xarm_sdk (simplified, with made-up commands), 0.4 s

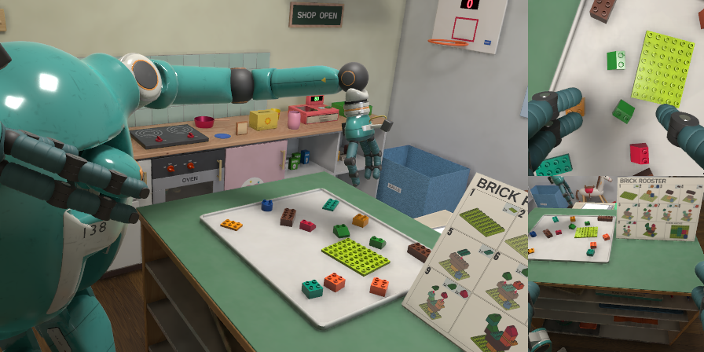R 338 -285 412, 48 75 -46, 85 -53 2, 126, tips 0 -75 146, 12 74 147, -12 74 147. L 532 472 167, 27 -16 -95, -36 -93 5, 62, tips 0 43 145, 12 -36 147, -12 -36 147. Base. Camera 614 -641 591, -27 89 -38, 95 31 6
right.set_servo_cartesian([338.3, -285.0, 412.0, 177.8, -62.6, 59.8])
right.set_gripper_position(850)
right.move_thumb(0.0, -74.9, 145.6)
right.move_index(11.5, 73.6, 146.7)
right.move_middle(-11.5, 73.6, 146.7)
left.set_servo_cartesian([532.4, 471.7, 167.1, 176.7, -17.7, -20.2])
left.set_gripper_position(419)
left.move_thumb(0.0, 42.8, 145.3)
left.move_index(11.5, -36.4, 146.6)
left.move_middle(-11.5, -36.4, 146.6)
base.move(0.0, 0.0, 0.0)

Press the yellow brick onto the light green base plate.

right.set_servo_cartesian([338.2, -284.9, 412.1, 177.8, -62.7, 59.8])
left.set_servo_cartesian([538.5, 525.9, 94.1, 181.7, -3.2, -18.9])
left.set_gripper_position(416)
left.move_thumb(0.0, 40.0, 146.0)
left.move_index(11.5, -39.2, 147.0)
left.move_middle(-11.5, -39.2, 147.0)
base.move(-0.2, 0.1, 0.0)
